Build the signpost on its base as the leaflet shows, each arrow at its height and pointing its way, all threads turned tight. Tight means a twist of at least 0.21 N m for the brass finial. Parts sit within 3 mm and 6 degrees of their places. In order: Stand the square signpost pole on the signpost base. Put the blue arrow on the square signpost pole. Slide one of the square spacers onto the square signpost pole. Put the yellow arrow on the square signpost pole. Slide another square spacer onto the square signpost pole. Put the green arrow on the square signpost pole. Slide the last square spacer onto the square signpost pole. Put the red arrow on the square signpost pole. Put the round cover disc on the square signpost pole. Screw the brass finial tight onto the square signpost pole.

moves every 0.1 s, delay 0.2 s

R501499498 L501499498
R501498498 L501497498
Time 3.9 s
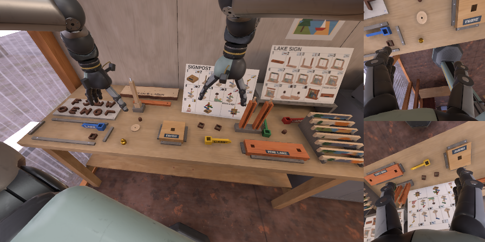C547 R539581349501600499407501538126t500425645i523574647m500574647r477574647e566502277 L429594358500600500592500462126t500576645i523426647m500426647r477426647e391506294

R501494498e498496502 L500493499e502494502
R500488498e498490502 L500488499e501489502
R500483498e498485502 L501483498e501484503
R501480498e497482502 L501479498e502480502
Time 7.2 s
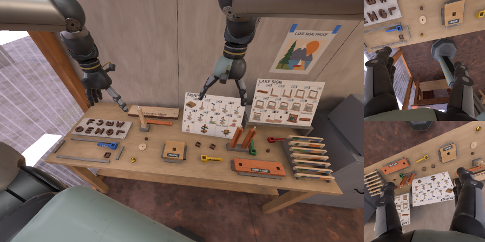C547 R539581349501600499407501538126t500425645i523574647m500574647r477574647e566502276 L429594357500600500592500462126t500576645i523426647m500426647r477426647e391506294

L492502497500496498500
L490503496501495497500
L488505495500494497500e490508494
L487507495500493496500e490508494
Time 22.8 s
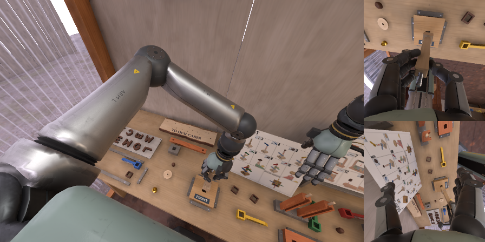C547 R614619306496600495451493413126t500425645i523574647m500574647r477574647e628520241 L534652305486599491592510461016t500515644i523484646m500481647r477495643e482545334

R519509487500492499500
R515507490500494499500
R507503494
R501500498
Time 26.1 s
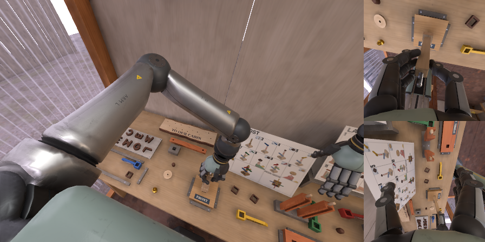C547 R626625298498600494467493406126t500425645i523574647m500574647r477574647e635526233 L533658306486599490594510467016t500515644i523484646m500481647r477495643e481550334

L498504499
L498505500m500519492
L498506500
L499506499
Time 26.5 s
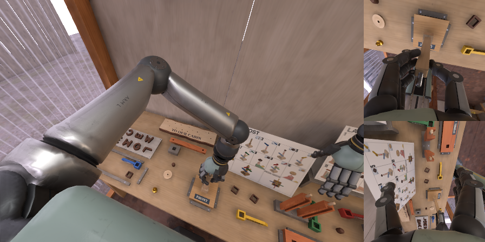C547 R626625298498600494467493406126t500425645i523574647m500574647r477574647e634526233 L533661306486599490594510467016t500515644i523484646m500481647r477495643e482551334

L499507499
L498507499
L498505500
hold
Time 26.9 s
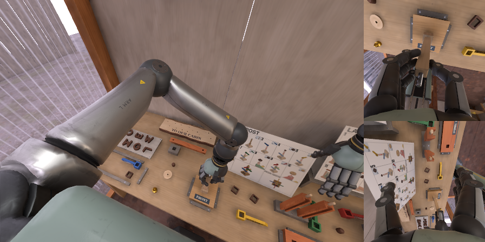C547 R626625298498600494467493406126t500425645i523574647m500574647r477574647e634526233 L533664306486599490594510467016t500515644i523484646m500481647r477495643e482553334

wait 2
Lt500488496i500509497m500515495
L498500500t500496499i500503499m500505499
Lt500501500i500499500m500499500
Lr500499500
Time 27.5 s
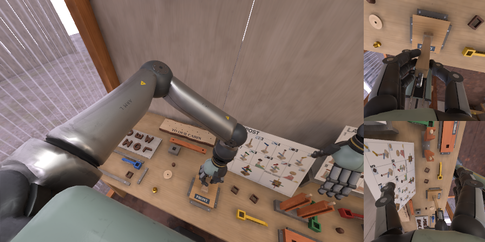C547 R626625298498600494467493406126t500425645i523574647m500574647r477574647e634526233 L533664306486599490594510467017t500516645i523484646m500481647r477495643e483554334

Li500499500m500499500r500498500
Lt500501500i500499500
Lt500503500i500497500m500497500r500496501
Lt500508500i500493500m500493500r500489502
Lt500512500i500491500m500491499r500484503
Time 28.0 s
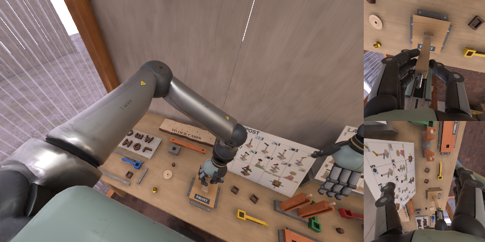C547 R626625298498600494467493406126t500425645i523574647m500574647r477574647e634526233 L533665306486599490594510467021t500517645i523482646m500479647r477493643e483554334

Lt500509500i500494500m500495500r500485503
Lr500489502
Li500499500m500502500
hold
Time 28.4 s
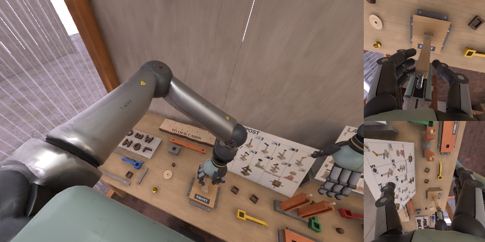C547 R626625298498600494467493406126t500425645i523574647m500574647r477574647e634526233 L533665306486599490594510467038t500527645i523474646m500471647r477478646e483554334

Lr500498500
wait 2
L499489499t500497500i500503500m500503500r500503500
L499478499t500498500i500501500m500501500r500501500
L499469500t500491498i500504499m500505499r500504499
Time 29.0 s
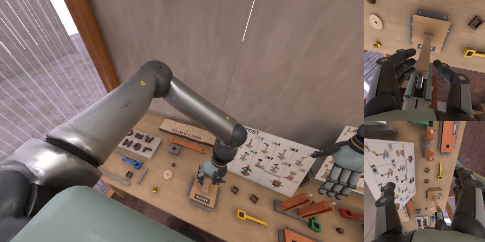C547 R626625298498600494467493406126t500425645i523574647m500574647r477574647e634526233 L533665306486599490594510467037t500528645i523474646m500473647r477474646e483554334

L498464504t500498500i500502500m500502500r500501500
L496465517500496500500t500496499i500502500m500503500r500502500
L491471531500492500500t500491498i500505499m500505499r500505499
L477485539499488500500t500501500i500499500m500499500r500499500
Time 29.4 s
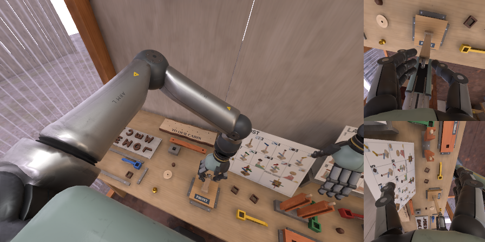C547 R626625298498600494467493406126t500425645i523574647m500574647r477574647e634526233 L533652307487599491594510467029t500523644i523477646m500477646r477476646e480546335

L460501539499484500500t500503501i500499500m500499500r500500501
L447512531500482499500i500498501m500498501r500498501
L440517521500481499500e440509508
L437519515500479500500
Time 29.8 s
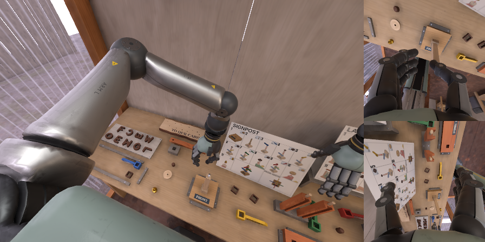C547 R626625298498600494467493406126t500425645i523574647m500574647r477574647e634526233 L523646323488599488598510485026t500521644i523478646m500478646r477478646e464542339

L439518512501478500500
L439519511501477500500
L438519512500477500500
L438519512500477500500
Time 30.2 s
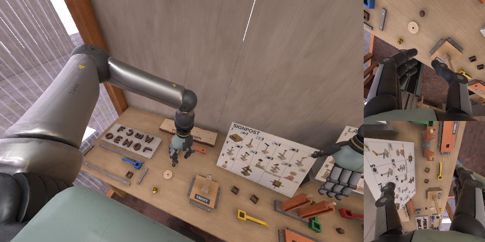C547 R626625298498600494467493406126t500425645i523574647m500574647r477574647e635526233 L499654331494599485598508515030t500524645i523477647m500477647r477477647e437547340

L438519512500477500500e445509479
L438519512500477500500e447516474
L439518512501477500500e449519470
L438519511501478500500
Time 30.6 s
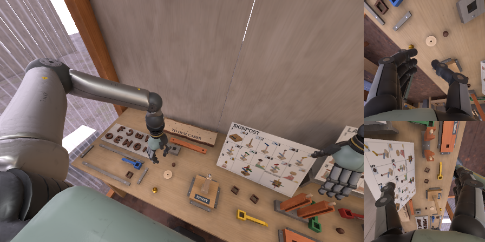C547 R626625298498600494467493406126t500425645i523574647m500574647r477574647e635526233 L472662337500599484587508549030t500524645i523477647m500477647r477477647e410553332

L439519512501479500500
L440519512501480500500
L442518512501482500500
L448517510501484501500
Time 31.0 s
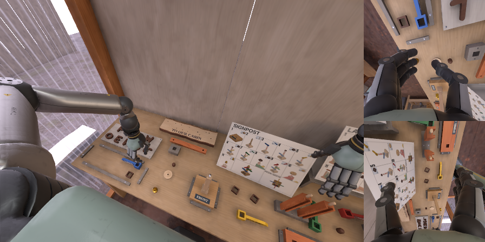C547 R626625298498600494467493406126t500425645i523574647m500574647r477574647e635526233 L446671344506599485566507575030t500524645i523477647m500477647r477477647e390559319

L454516509500487501500
L462517507501490500500
L472518505501493500500
L484518502501496501500
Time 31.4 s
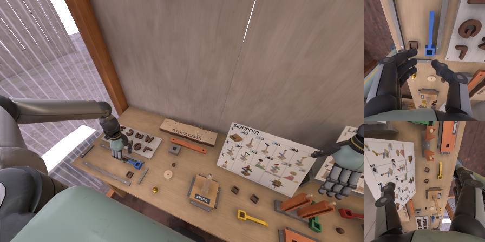C547 R626625298498600494467493406126t500425645i523574647m500574647r477574647e636526233 L423679349509599487545507589030t500524645i523477647m500477647r477477647e382562310

L495516500
L499510499
hold
L501499499
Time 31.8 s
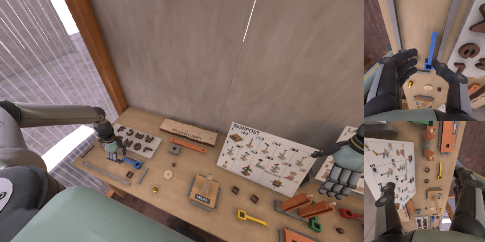C547 R626625298498600494467493406126t500425645i523574647m500574647r477574647e635526233 L415688351510599488539507592030t500524645i523477647m500477647r477477647e382565310

hold
hold
L500499499
hold
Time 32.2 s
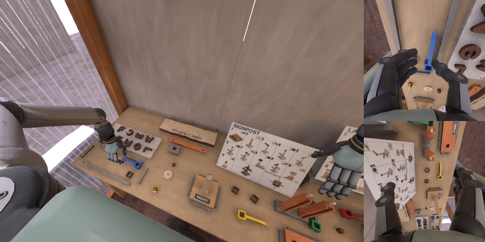C547 R626625298498600494467493406126t500425645i523574647m500574647r477574647e635526233 L415688351510599489539507592030t500524645i523477647m500477647r477477647e382565310

hold
L501499498
L502499498
hold
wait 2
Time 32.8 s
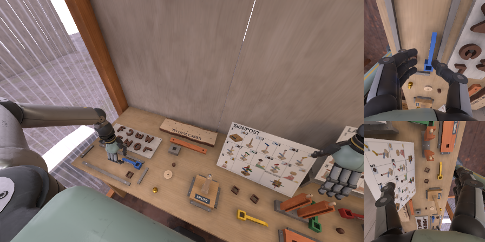C547 R626625298498600494467493406126t500425645i523574647m500574647r477574647e635526233 L416688351510599489539507592030t500524645i523477647m500477647r477477647e382565310

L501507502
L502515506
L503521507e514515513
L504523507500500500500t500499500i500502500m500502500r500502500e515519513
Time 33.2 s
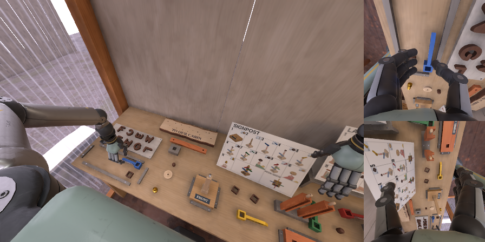C547 R626625298498600494467493406126t500425645i523574647m500574647r477574647e635526233 L416691352510599489539507592030t500524645i523477647m500477647r477477647e383566311

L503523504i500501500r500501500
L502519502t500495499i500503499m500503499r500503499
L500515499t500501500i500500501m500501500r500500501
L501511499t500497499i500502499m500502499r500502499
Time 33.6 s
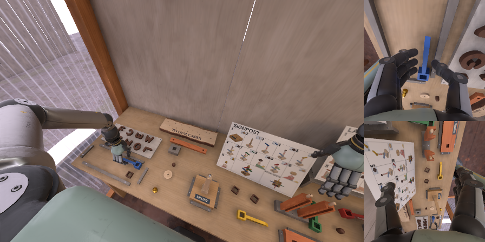C547 R626625298498600494467493406126t500425645i523574647m500574647r477574647e635526233 L418701355510599488539507592028t500524645i523478647m500479647r477478646e389572316

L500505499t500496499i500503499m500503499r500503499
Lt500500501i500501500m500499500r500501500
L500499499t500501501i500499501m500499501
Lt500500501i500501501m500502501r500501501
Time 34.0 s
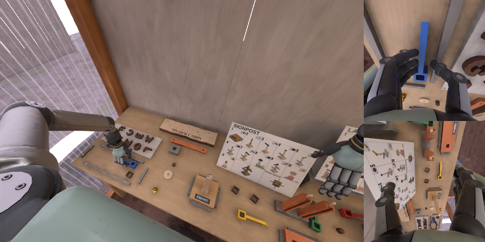C547 R626624298498600494467493406126t500425645i523574647m500574647r477574647e635526233 L418705355510599488539507592023t500521644i523480646m500481646r477480646e391575318

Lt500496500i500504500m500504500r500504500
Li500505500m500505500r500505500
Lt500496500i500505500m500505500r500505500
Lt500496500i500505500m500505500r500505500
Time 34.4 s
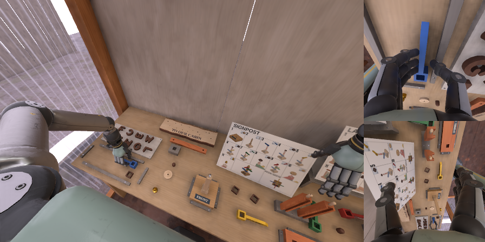C547 R626625298498600494467493406126t500425645i523574647m500574647r477574647e635526233 L418705355510599488539507592021t500520645i523482647m500482647r477481647e391575318

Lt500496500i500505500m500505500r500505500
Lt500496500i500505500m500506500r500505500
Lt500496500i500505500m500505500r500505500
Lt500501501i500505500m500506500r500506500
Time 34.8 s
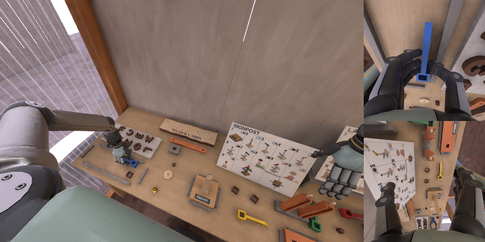C547 R626625298498600494467493406126t500425645i523574647m500574647r477574647e635526233 L418705355510599488539507592011t500516645i523487647m500487647r477487647e391575318

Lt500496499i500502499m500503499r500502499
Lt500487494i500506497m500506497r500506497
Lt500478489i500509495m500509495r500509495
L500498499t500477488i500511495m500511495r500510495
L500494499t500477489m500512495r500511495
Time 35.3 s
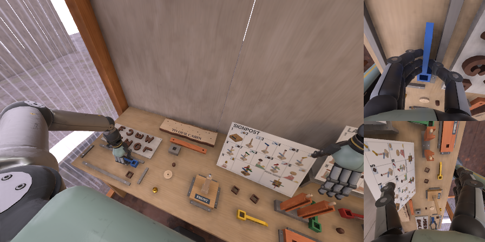C547 R626625298498600494467493406126t500425645i523574647m500574647r477574647e635526233 L418705355510599488539507592008t500516645i523490647m500490647r477489647e391575318

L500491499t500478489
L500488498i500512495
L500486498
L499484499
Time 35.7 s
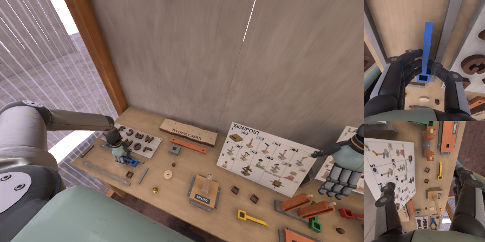C547 R626625298498600494467493406126t500425645i523574647m500574647r477574647e635526233 L418703355510599488539507592006t500514644i523490646m500490647r477489646e390574317

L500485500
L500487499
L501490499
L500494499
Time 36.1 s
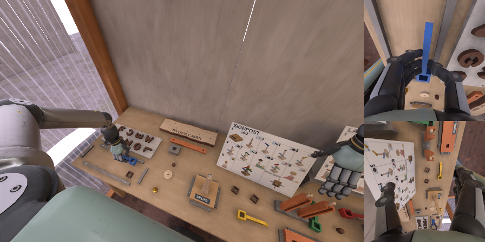C547 R626625298498600494467493406126t500425645i523574647m500574647r477574647e635526233 L417697355510599488539507592006t500514644i523490646m500490647r477489646e387571315

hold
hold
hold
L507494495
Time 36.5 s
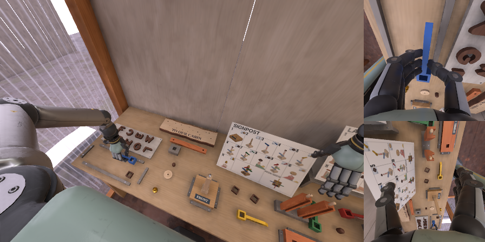C547 R626625298498600494467493406126t500425645i523574647m500574647r477574647e635526233 L417695355510599488539507592006t500514644i523490646m500490647r477489646e386570314

L515489491
L522485488
L527482486499500500500
L531479483
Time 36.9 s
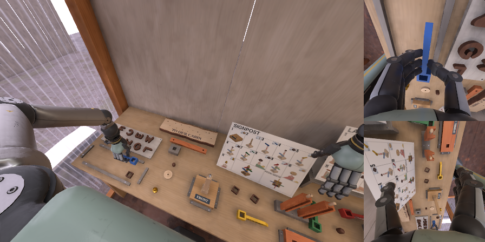C547 R626625298498600494467493406126t500425645i523574647m500574647r477574647e635526233 L422692353510599488539507592006t500514644i523490646m500490647r477489646e386569313

L535476481
L540473478e503492505
L544471477499499500500
L546469476
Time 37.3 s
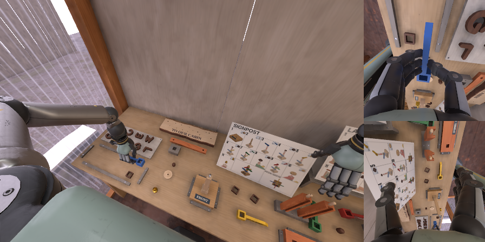C547 R626624298498600494467493406126t500425645i523574647m500574647r477574647e635526233 L438681344510599488539507592006t500514644i523490646m500490647r477489646e384565313

L547468475499500500500
L548468475
L547469475499500500500
L546468475e527491524
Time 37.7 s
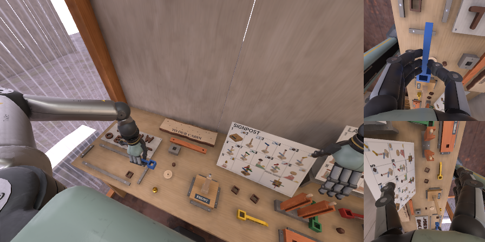C547 R626624298498600494467493406126t500425645i523574647m500574647r477574647e635526233 L455668335509599488538507592006t500514644i523490646m500490647r477489646e387563316

L546468476499500500500e532488527
L545469476
L543470476499500501500
L539473478
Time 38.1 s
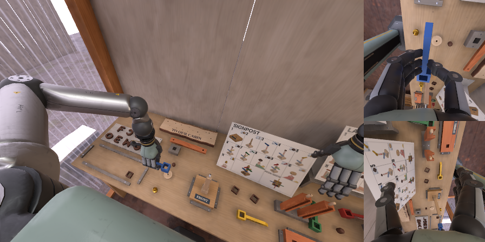C547 R626625298498600494467493406126t500425645i523574647m500574647r477574647e635526233 L477653323509599488538508592006t500514644i523490646m500490647r477489646e401558327

L535476481499500500500
L530480484e532481514
L524485486e531479510
L517492490
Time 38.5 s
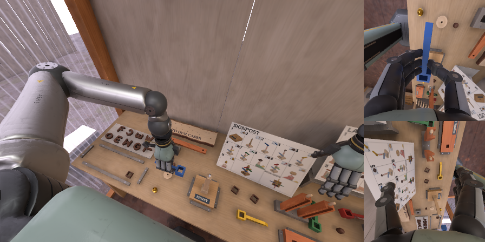C547 R626625298498600494467493406126t500425645i523574647m500574647r477574647e635526233 L492643314508599487538509592006t500514644i523490646m500490647r477489646e416553335

L511499493
L505501496
hold
hold
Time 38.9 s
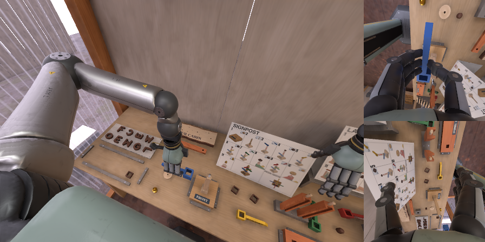C547 R626625298498600494467493406126t500425645i523574647m500574647r477574647e635526233 L498642311508599487538509592006t500514644i523490646m500490647r477489646e422550337

L499500499
hold
hold
hold
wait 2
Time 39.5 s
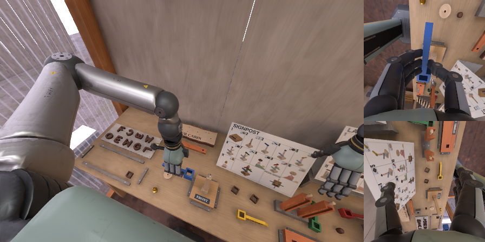C547 R626625298498600494467493406126t500425645i523574647m500574647r477574647e635526233 L498642311508599487538509592006t500514644i523490646m500490647r477489646e423550338

L498499500
hold
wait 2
L509499500
L520499501
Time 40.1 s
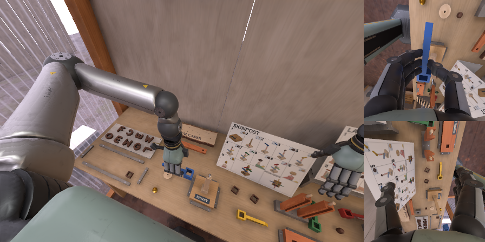C547 R626625298498600494467493406126t500425645i523574647m500574647r477574647e635526233 L498642311509599487538509592006t500514644i523490646m500490647r477489646e423550337

L529500501500500501500
L535501502501500501500
L536500502
L531500502e535497502
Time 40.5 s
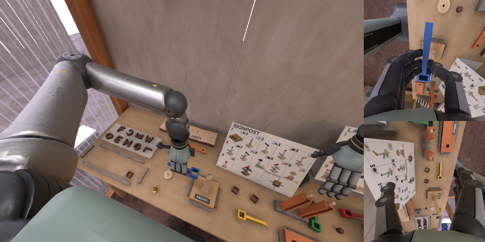C547 R626625298498600494467493406126t500425645i523574647m500574647r477574647e635526233 L508642312508599487538510592006t500514644i523490646m500490647r477489646e436550340

L522501502501500500500e526498501
L513502501e517502500
L505509499e510507500
L500515500
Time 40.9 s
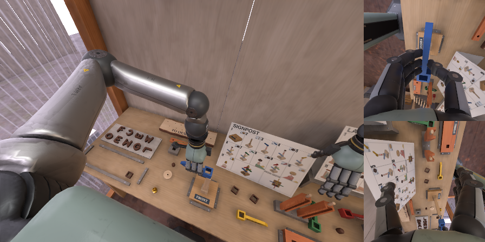C547 R626625298498600494467493406126t500425645i523574647m500574647r477574647e634526233 L519643313507599488538509592006t500514644i523490646m500490647r477489646e445550341

L498515500
L498511499
L499506499m500513494
L499505499
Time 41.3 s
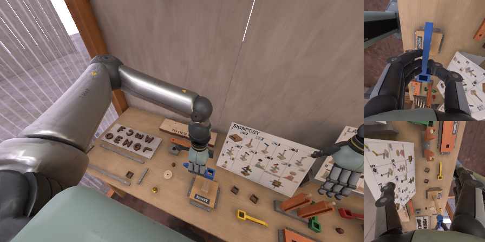C547 R626625298498600494467493406126t500425645i523574647m500574647r477574647e635526233 L521649313507599487538509592006t500514644i523490646m500490647r477489646e448554341

L498505499
L498505499
L498506500
L498506500
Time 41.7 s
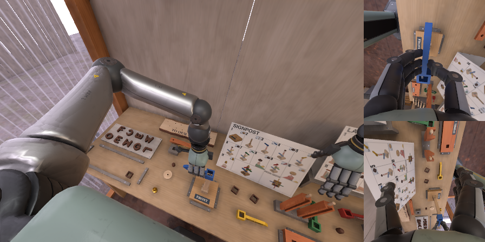C547 R626625298498600494467493406126t500425645i523574647m500574647r477574647e635526233 L521651313508599487538509592006t500514644i523490647m500490646r477490646e448555342

L498507499
R499499499 L499508499
L499510499
L498511499
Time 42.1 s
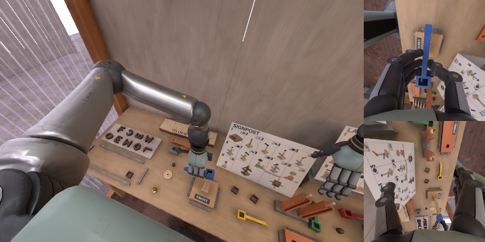C547 R626625298498600494467493406126t500425645i523574647m500574647r477574647e635526233 L521653313508599487538509592006t500514644i523490647m500490646r477490646e448557341

L498514499i500510496m500514494r500509497
L498518500
L498523500t500481491m500516493
L498527500t500484492m500520491
